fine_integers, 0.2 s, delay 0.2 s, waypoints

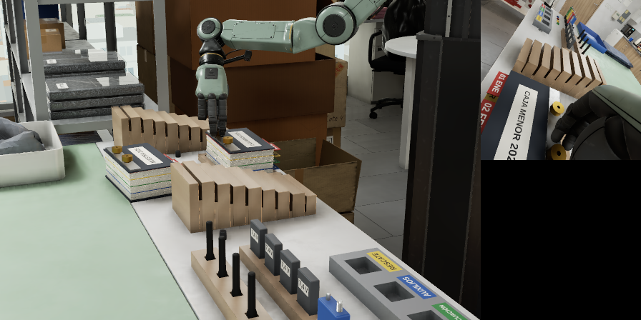R 297 -538 109, 0 0 -100, 88 47 0, 30, tips 19 31 148, 31 80 149, 8 81 150, -13 48 80. Base. Camera 1785 358 583, -83 -46 -31, -48 87 -1
29669,-53810,10915,16208,26860,-29,3045,1902,3111,14849,3055,8021,14942,837,8111,14968,-1329,4843,7967,0,0,0

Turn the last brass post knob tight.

29749,-53749,10835,16251,26852,-26,1373,1907,4161,14849,3054,7188,14943,836,7063,14968,-1332,4844,7931,121,0,13
